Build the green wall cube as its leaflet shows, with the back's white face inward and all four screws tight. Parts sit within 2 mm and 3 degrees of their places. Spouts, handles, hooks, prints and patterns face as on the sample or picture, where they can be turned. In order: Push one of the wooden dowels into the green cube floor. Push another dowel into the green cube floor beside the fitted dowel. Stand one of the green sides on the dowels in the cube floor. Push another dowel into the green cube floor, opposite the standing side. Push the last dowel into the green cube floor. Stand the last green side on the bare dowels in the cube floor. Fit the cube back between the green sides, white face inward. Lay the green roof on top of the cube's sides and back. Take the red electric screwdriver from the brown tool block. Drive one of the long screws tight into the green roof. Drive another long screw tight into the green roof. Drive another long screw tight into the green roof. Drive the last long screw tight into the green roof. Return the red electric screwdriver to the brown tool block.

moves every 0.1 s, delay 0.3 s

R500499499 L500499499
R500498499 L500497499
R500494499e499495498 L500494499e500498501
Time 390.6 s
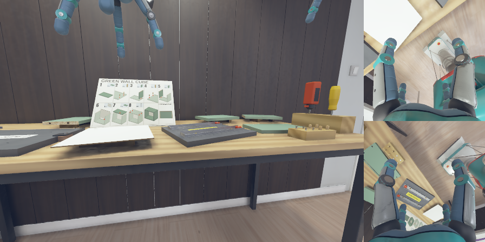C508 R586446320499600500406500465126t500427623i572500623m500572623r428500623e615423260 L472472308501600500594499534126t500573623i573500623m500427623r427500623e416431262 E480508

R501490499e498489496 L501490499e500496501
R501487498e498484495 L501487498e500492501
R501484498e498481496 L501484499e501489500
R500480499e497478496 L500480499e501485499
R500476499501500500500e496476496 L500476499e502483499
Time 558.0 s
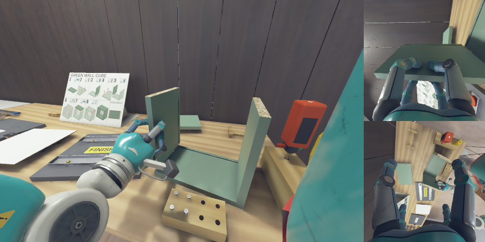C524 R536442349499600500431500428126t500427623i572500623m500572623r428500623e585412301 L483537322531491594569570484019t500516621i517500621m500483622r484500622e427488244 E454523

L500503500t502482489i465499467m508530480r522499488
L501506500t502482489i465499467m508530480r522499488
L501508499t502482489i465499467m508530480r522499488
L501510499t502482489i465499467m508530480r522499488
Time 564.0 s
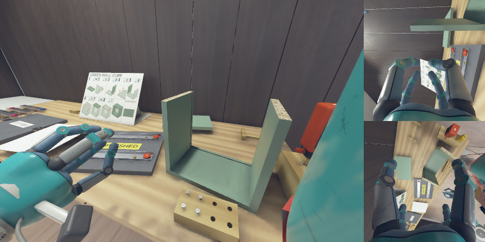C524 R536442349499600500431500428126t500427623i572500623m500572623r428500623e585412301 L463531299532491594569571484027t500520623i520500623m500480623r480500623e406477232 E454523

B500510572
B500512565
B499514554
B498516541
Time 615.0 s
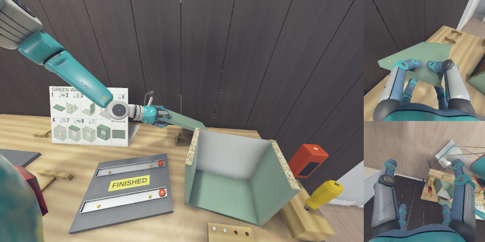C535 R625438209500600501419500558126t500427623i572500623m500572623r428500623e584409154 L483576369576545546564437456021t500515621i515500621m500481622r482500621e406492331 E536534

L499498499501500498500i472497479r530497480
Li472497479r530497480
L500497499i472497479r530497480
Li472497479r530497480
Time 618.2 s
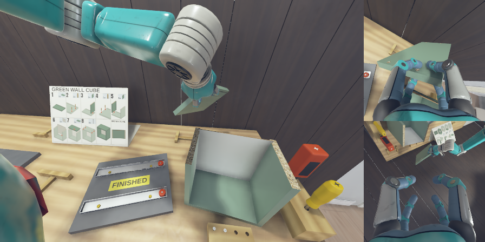C535 R601466243449549571473413541049t500468623i531500623m500531623r469500623e605437136 L514536341522560577524420555021t500515621i515500621m500481622r482500621e441493337 E536534

R473537527509508515500 L516476485494483493500i473495480m499534475r530495480e536470498
R473537527508507515500 L517477484493484494500i473495480m499534475r530495480e533463498
R473537527508507515500 L516477485493484494500i473495480m499534475r530495480e531463495
R472536527507508515500 L516476485493483494500i473495480m499534475r530495480e527470493
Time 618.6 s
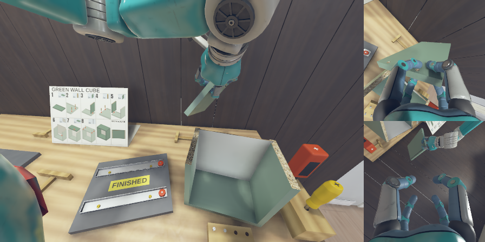C535 R589484257450524583501404529050t500468623i531500623m500531623r469500623e615453140 L521526334508568572498427569021t500515621i515500621m500481622r482500621e455491335 E536534

R470535526507508516500 L515476485493483494500i473495480m499534475r530495480e525473491
R469534526507507516500 L516476484493484493500t500483489i473495480m499534475r530495480e523475491
R469533524506507516500 L516477485493484493500i473495480m499534475r530495480e520478490
R468531524506506517500 L516476485493484494500i473495481m499534475r530495480e520475488
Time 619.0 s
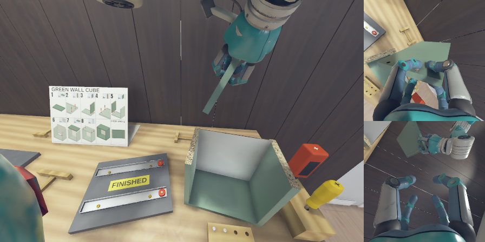C535 R578500269456504590526405517050t500468623i531500623m500531623r468500623e621486150 L528517327497577564475437574021t500515621i515500621m500481622r482500621e468476333 E536534

R467529523506506517500 L515476485493484495500i473495481m499534475r530495480e517471488
R467528522506506517500 L515477485493484495500i473495481m499534475r530495480e516472487
R468523520505506517500 L515476485493483494500i473495481m499534475r530495480e512469487
R468521519505506517500 L515477485493483494500i473495481m499534475r530494480e511471486
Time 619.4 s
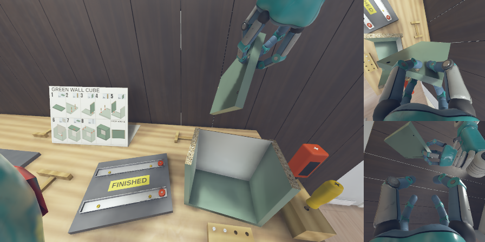C535 R565514280466485593550414504050t500468623i531500623m500531623r468500623e607524160 L535508321490584553452449572021t500515621i515500621m500481622r482500621e477465329 E536534

R468519518505505518500 L515476486493484494500i473495481m499534475r530494480e510471485
R470518517505505517500 L514478486494485494500i473495481m499534475r530494480e509474485
R481510510503503510500 L509485491496491496500i473494480m499534474r530494479e506483490
R492502503 L503494496499497499500i473494480m499534474r530494479e502494496
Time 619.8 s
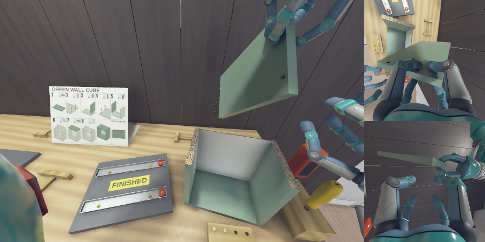C535 R552525289480471594570429493050t500468623i531500623m500531623r468500623e576547167 L542500315485591539431462562021t500515621i515500621m500481622r482500621e483453324 E536534

Li473494480m499534474r530494479e501499499
Li473494480m499534474r530494479
L499497499i473494480m499534474r530494479
Li473494480m499534474r530494479
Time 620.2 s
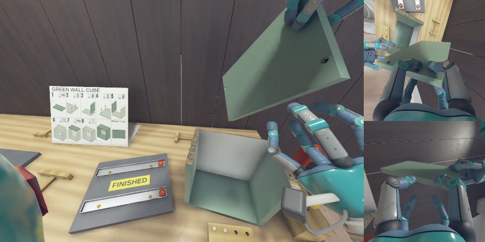C535 R546529293488466593578439488050t500468623i531500623m500531623r468500623e555552171 L545495311485593532423469556021t500515621i515500621m500481622r482500621e485446320 E536534

R499498498 Li473494480m499534474r530494479
R500497498 L499497499i473494481m499534474r530494479
Li473494481m499534474r530494479
Li473494481m499534474r530494479
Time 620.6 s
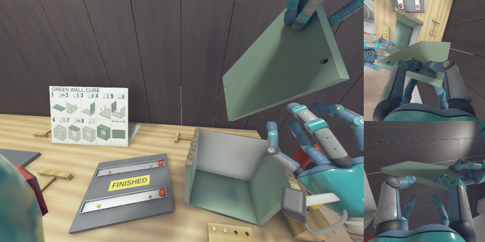C535 R546529293487466593578439488050t500468623i531500623m500531623r468500623e555552171 L545496311485593532423468556021t500515621i515500621m500481622r482500621e485446319 E536534

R499499499 Li473494481m499534474r530494479
Li473494481m499534474r530494479
R498498503499500501500t500503499i496500499m500496499r504500499 Li473494481m499534474r530494479
R496495511498499502500t500513496i482500494m500482494r518500494 Lt500484490i473494481m499534474r530494479
R496492516499498503500t500504499i495500499m500494499r505500499 Li473494481m499534474r530494479
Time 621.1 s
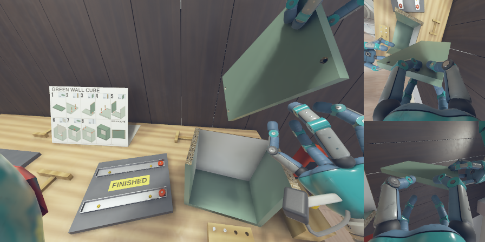C535 R546529293487466593578439488050t500468623i531500623m500531623r468500623e556552170 L545495311485593533423468556021t500515621i515500621m500481622r482500621e485446320 E536534

R497492517499499502500t500513496i481500493m500481493r519500493 L499498499i473494481m499534474r530494479
R497493516t500495502i507500503m500508503r493500503 Li473494481m499534474r530493479
R497493515i509500503r491500503 Li474493481m499534474r530493479
R497492515i513500504m500513504 Li473493481m499534474r530493479
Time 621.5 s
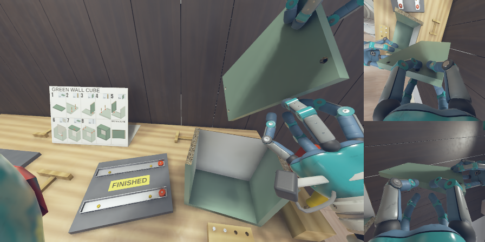C535 R545527298487467593580441490032t500476621i522500621m500521621r478500621e556552175 L545495311485593533423468556021t500515621i515500621m500481622r482500621e485446320 E536534

R498493514i506500501m500506501 Li473493481m499534474r530493479
R498494511m500502500 Li474493481m499534474r530493479
R498496505 Li474493481m499534474r530493479
Li474493481m499534474r530493479
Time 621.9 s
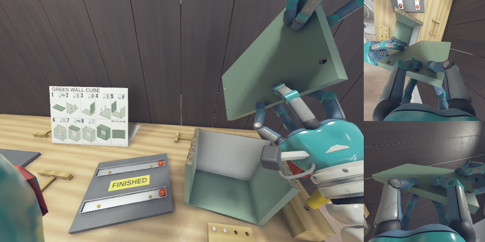C535 R544525305487467594580441491043t500472623i528500623m500528623r473500623e557552182 L545495311485593533423468556021t500515621i515500621m500481622r482500621e485446320 E536534

Li474493481m499534474r530493479
R500499499 Li474493481m499534474r530493479
Rt500505500i495500500m500495500r505500500 Li474493481m499534474r530493479
Li474493481m499534474r530493479
Rt500505500r505500500 Li474493481m499534474r530493479
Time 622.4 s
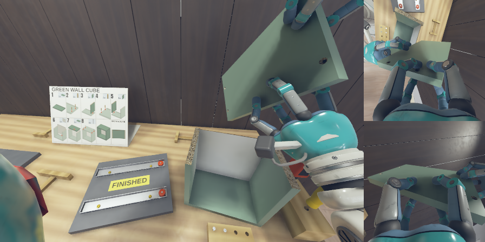C535 R543524307487467594580441491044t500471623i529500623m500529623r471500623e556552185 L545495311485593533423468556021t500515621i515500621m500481622r482500621e485446320 E536534

Rt500505500i495500500m500495500r505500500 Li474493481m499534474r530493479
Rt500505500i495500500m500495500r505500500 Li474493481m499534474r530493479
Rt500505500i495500500m500495500r505500500 Li474493481m499534474r530493479
Rt500505500i495500500m500495500r505500500 Li474493481m499534474r530493479
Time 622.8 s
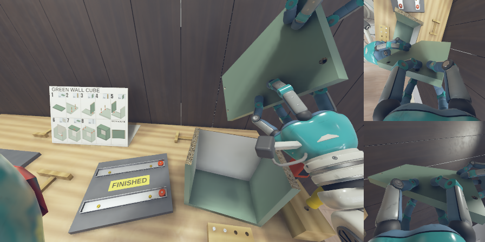C535 R544524307487468594580441491034t500477623i525500623m500525623r476500623e556552185 L545495311485593532423468556021t500515621i515500621m500481622r482500621e485446320 E536534

Rt500499500i495500500m500495500r505500500 Li474493481m499534474r530493479
Rt500499500i495500500m500497500r500500499 Li474493481m499534474r530493479
Rt500506498i494500497m500494497r507500497 Li474493481m499534473r530493479
Rt500517492i480500489m500480489r521500489 Li474492481m499534473r530493479
Rt500524486i469500478m500468478r533500478 Li474492482m499534474r530492479
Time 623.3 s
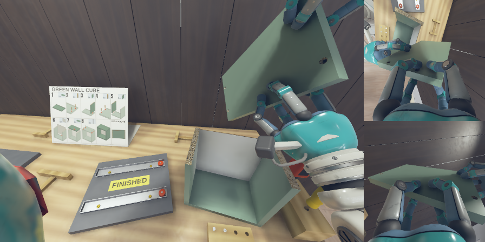C535 R544524307487468594580441491025t500480624i519500624m500519624r481500624e556552185 L545495311485593533423468556021t500515621i515500621m500481622r482500621e485446320 E536534

Rt500525483i466500474m500466474r535500474 Li474492482m499534474r530492479
Lt500485490i474492482m499534474r530492479
Ri467500475 Li474492482m499534474r530492479
Rt500524485 Li474492481m499534473r530492479
Li474492481m499534473r530492479
L499498499500500500500t500491495i484497491m499521488r518496490
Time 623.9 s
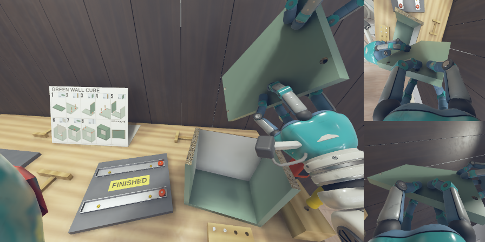C535 R544524307487468594580441491019t500484622i517500622m500517622r483500622e556552185 L545496311485593532423469556021t500515621i515500621m500481621r482500621e485446320 E536534

Lt500499499i498499499m500502499r502499499e500495498
L500497498t500501500i501500500m500499500r499500500
L500496498t500502500i503500500m500497500r498500500e501491496
L500496498t500503500i504500500m500497500r497500500e500490496
L499496498t500508500i509500500m500493500r493500500e501491496
L500493496t500513501i512500501m500489501r489500501e501490495
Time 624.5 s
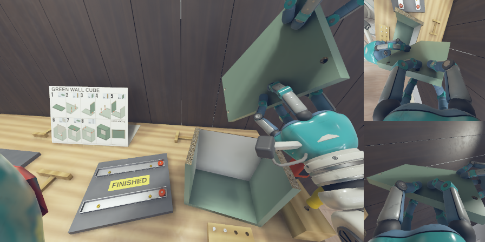C535 R544524307487468594580441491019t500484622i517500622m500517622r483500622e557552185 L545495311485594532423469556024t500517622i516500622m500479622r481500622e485445319 E536534

L502483493t500510501m500492501r492500501e502485491
L504475491m500497501e503484489
L504470489i503500501e503480485
Ri467501475m500467475r534501475 L497472491499498499500e496477489
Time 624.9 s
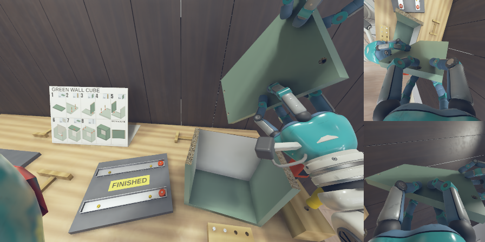C535 R544524307487468594580441491019t500484622i517500622m500517622r483500622e557552185 L545494311485593532423468556039t500525622i524500622m500473622r474500622e485441317 E536534

Ri467501475r534501475 L483479497498494498500e484482502
Ri467501475r534501474 L469489504497490496500i501500500e471490517
Ri467502475r534502474 L457499510495487495500e459496526
Ri467502475r534502474 L451505512494485495500e451499529
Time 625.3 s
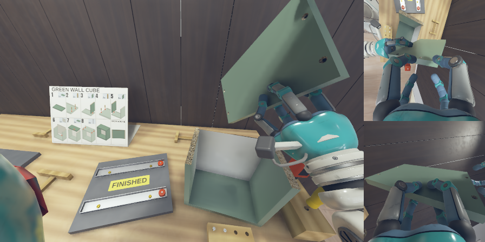C535 R544524307487468594580441491019t500484622i517500622m500517622r483500622e557552185 L546483307485594532423469555048t500531623i530500623m500469623r470500623e485432312 E536534

Ri467502475r534502474 L448507513494484495500
Ri467502475r534502474 L449506512494484495500
Ri467502475m501467475r534502474 L449506513495484495500
Ri467502475m501467475r534502474 L449506513495485495500
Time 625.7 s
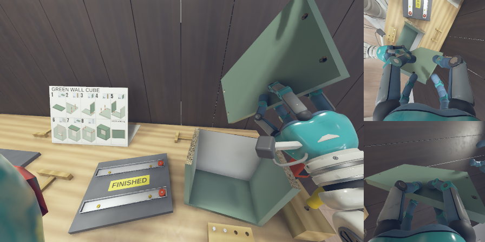C535 R544524307487468594580441491019t500484622i517500622m500517622r483500622e557552185 L530482311487596523412478542048t500531623i531500623m500470623r470500623e468429322 E536534

Ri467502475m501467475r534502474 L449507513494485495500
Ri467502475m501467475r534502474 L449507513494485495500
Ri467502475m501467475r534502474 L449506513495485494500
Ri467502475m501467475r534502474 L452505512495485495500
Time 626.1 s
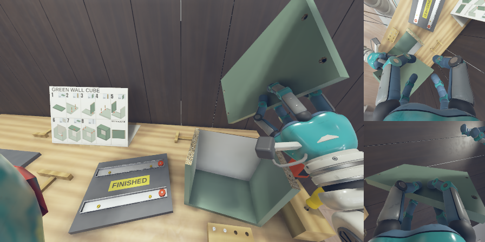C535 R544524307487468594580441491019t500484622i517500622m500517622r483500622e557552185 L508485316491599513403488522048t500531623i531500623m500470623r470500623e444432330 E536534

Ri467502475m501467475r534502474 L457505510495487496500
Ri467503475m501467475r534502474 L468504508496490497500
Ri467503475m501467475r534503474 L484501503
Ri467503475m501467475r534503474
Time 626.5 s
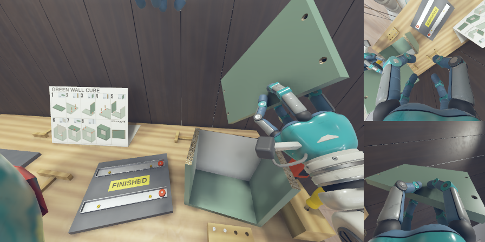C535 R544524307487468594580441491019t500484622i517500622m500517622r483500622e557552185 L487489322497600503400497500048t500531623i531500623m500470623r470500623e417437330 E536534

Ri467503475m501467475r534503474
Ri467503475m501467475r534503474
Ri467503475m501467475r534503474
Rt500523485i467503475m501467475r534503474 L499499500
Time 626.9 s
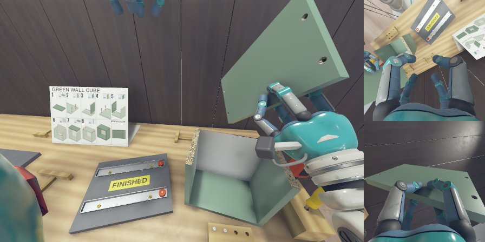C535 R544524307487468594580441491019t500484622i517500622m500517622r483500622e557552185 L479490324500600500400500491048t500531623i531500623m500470623r470500623e406439327 E536534

Ri467503475m501467475r534503474 L501499500
Ri467503475m501467475r534503474 L501499500
Ri467503475m501467475r534503474
Ri467503475m501467475r534503474
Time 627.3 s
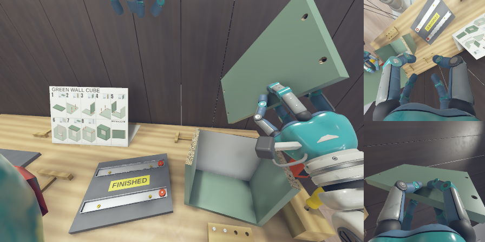C535 R544524307487468594580441491019t500484622i517500622m500517622r483500622e557552185 L479490324500600500400500491048t500531623i531500623m500470623r470500623e406439327 E536534

Ri467503475m501467475r534503474 L499499499
Ri467503475m501467475r534503474
Ri467503475m501467475r534503474 B493500500
Ri467503475m501467475r534503474 B479500500
Ri467503475m501467475r534503474 B464500500
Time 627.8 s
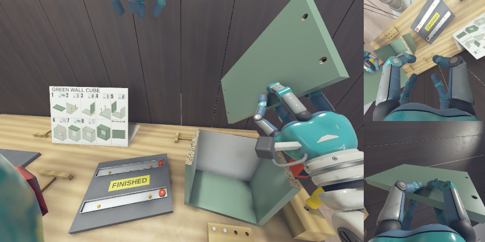C535 R544524307487468594580441491019t500484622i517500622m500517622r483500622e557552185 L479490324500600500400500491048t500531623i531500623m500470623r470500623e407439327 E536534

Ri467503475m501467475r534503474 B453500502
R496496495i467503475m501467475r534503474 B446499502
Ri467503475m501467475r534503474 B444499502
Ri467504475m501467475r534503474 B446499502
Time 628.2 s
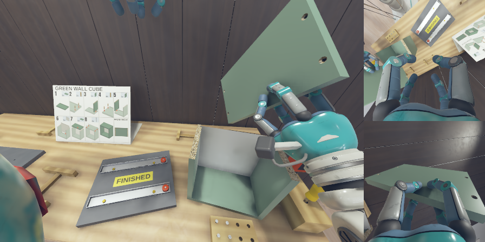C535 R543524307487469594580441491019t500484622i517500622m500517622r483500622e554552182 L479491324499600499400499491048t500531623i531500623m500470623r470500623e404439323 E536534

Ri467504475m501467475r534504474 B454499502
Ri467504475m501467475r534504474 B467499502
Ri467504475m501467475r534504474 B483499501
Ri467504475m501467475r534504474
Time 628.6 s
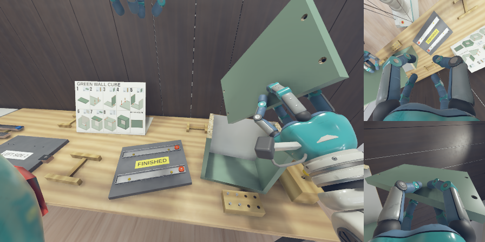C535 R543524307487468594580441491019t500484622i517500622m500517622r483500622e557552185 L479490324500600500400500491048t500531623i531500623m500470623r470500623e407439327 E536534

Ri467504475m501467475r534504474
Ri467504475m501467475r534504474
Rt500522486i467504475m501467475r534504474
Ri467504475m501467475r534504474
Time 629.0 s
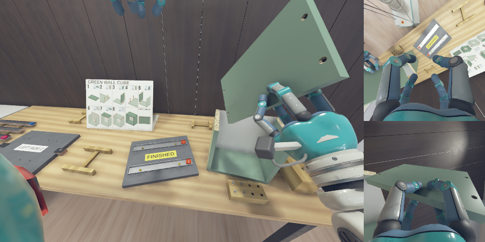C534 R543524307487468594580441491019t500484622i517500622m500517622r483500622e557552186 L479490324500600500400500491048t500531623i531500623m500470623r470500623e407439327 E536534

Ri467504475m501467475r534504474
Ri467504475m501467475r534504474
Ri467504475m501467475r534504474
Ri467504475m501467475r534504474
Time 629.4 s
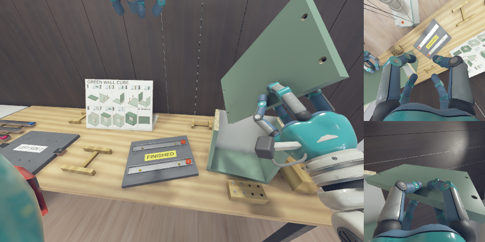C534 R543524307487468594580441491019t500484622i517500622m500517622r483500622e557552186 L479490324500600500400500491048t500531623i531500623m500470623r470500623e407439327 E536534

R499498498500500500500i467504475m501467475r534504474 B500500500
R502501498498500505500i467504475m501467475r534504474
R506504497495500512500i467504475m501467475r534504474
R508505496493500516500i467504475m501467475r534504474
